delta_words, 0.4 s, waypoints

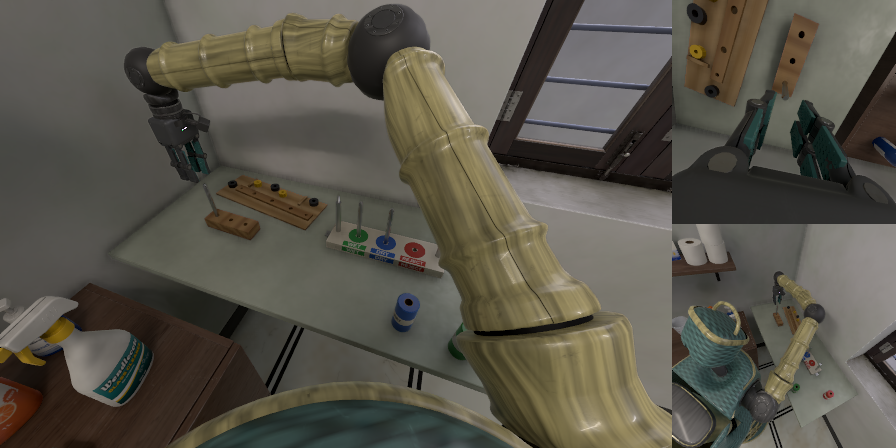R -375 376 601, 0 100 0, -34 0 -94, 32. Base. Head -13 44. Camera 1463, 0 69 72, 100 0 0

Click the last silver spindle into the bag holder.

R left 1 down 63 away 2
